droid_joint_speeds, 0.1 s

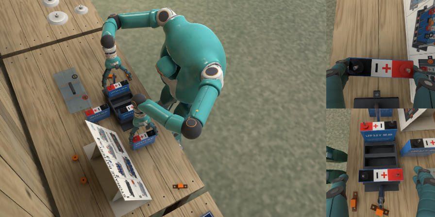R joints 59 50 -34 115 -91 89 -113, 402 -87 144, -1 46 -89, 100 1 0, 126, tips 0 -81 142, 12 80 143, -12 80 143. L joints 88 62 -83 115 -100 98 69, 410 263 86, 3 39 -92, 100 -4 1, 125, tips 0 74 145, 12 -68 146, -12 -69 146. Torso joints 481. Base. Camera 795 846 1493, -34 -42 -84, -87 48 11

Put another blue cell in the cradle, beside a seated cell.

[0.09, 0.06, 0.10, 0.04, 0.15, 0.09, 0.07, 0.02, 0.000, 0.040, 0.000, 0.000, -0.050, 0.000, 0.000, -0.040, 0.000, 0.13, 0.06, 0.09, 0.07, 0.16, 0.13, 0.00, 0.12, 0.000, 0.000, 0.000, 0.000, 0.000, 0.000, 0.000, 0.000, 0.000, 0.001, 0.000, 0.000, 0.00]
